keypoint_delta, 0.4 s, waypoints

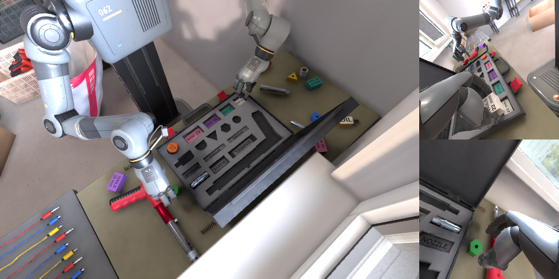R -185 687 183, 0 100 0, 43 0 -90, 48, tips 16 15 123, 26 79 124, 6 79 124, -13 40 67. L 87 669 556, 0 100 0, 72 0 70, 38, tips 17 -19 123, 26 -73 124, 6 -73 124, -14 -43 56. Base. Camera 758, -6 89 45, 100 7 0

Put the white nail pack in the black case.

R500500500499500504502500496t500500500i500500500m500500500r500500500 L484527501491500488507499514t501486498i499507499m500507498r500500500 B500500500
